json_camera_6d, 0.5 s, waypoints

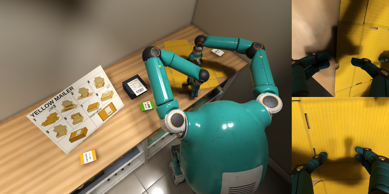R 329 -214 1263, 0 53 85, -98 15 -9, 73, tips 0 -45 146, 12 44 146, -12 45 146. L 288 -55 1165, -5 25 97, -17 -96 24, 47, tips 0 33 129, 12 -31 131, -12 -31 130. Base. Camera 976, 0 -53 -85
{"right": {"position": [0.329, -0.214, 1.263], "rotation": [0.173, 0.838, -0.518, -0.985, 0.146, -0.093], "gripper": 0.073, "thumb": [0.000, -0.045, 0.146], "index": [0.012, 0.044, 0.146], "middle": [-0.012, 0.045, 0.146]}, "left": {"position": [0.288, -0.055, 1.165], "rotation": [-0.983, 0.156, -0.094, -0.174, -0.956, 0.236], "gripper": 0.047, "thumb": [0.000, 0.033, 0.129], "index": [0.012, -0.031, 0.131], "middle": [-0.012, -0.031, 0.130]}, "base": [0.000, 0.000, 0.000]}

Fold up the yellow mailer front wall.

{"right": {"position": [0.332, -0.202, 1.280], "rotation": [0.183, 0.830, -0.526, -0.983, 0.158, -0.093], "gripper": 0.076, "thumb": [0.000, -0.045, 0.146], "index": [0.012, 0.044, 0.147], "middle": [-0.012, 0.045, 0.147]}, "left": {"position": [0.284, -0.060, 1.185], "rotation": [-0.986, 0.143, -0.085, -0.164, -0.929, 0.331], "gripper": 0.047, "thumb": [0.000, 0.033, 0.130], "index": [0.012, -0.032, 0.131], "middle": [-0.012, -0.031, 0.131]}, "base": [0.000, 0.000, 0.000]}
